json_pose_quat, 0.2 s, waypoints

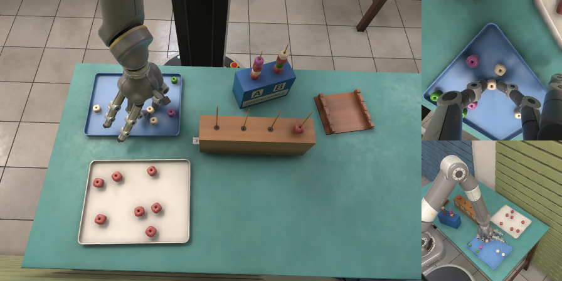R 457 -54 829, 4 -3 -100, 81 -59 5, 18, tips 0 -22 176, 30 121 160, 0 20 178, -30 125 157. Base. Camera 797 183 1512, -36 -5 -93, -17 98 1
{"arm": {"position": [0.457, -0.054, 0.829], "rotation": [0.023, 0.891, 0.453, 0.010], "gripper": 0.018, "thumb": [0.000, -0.022, 0.176], "index": [0.030, 0.121, 0.160], "middle": [0.000, 0.020, 0.178], "ring": [-0.030, 0.125, 0.157]}, "base": [0.000, 0.000, 0.000]}

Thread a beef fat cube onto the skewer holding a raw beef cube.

{"arm": {"position": [0.457, -0.054, 0.827], "rotation": [0.021, 0.889, 0.457, 0.014], "gripper": 0.000, "thumb": [0.000, -0.013, 0.173], "index": [0.030, 0.114, 0.166], "middle": [0.000, 0.007, 0.173], "ring": [-0.030, 0.116, 0.164]}, "base": [0.001, 0.000, 0.000]}
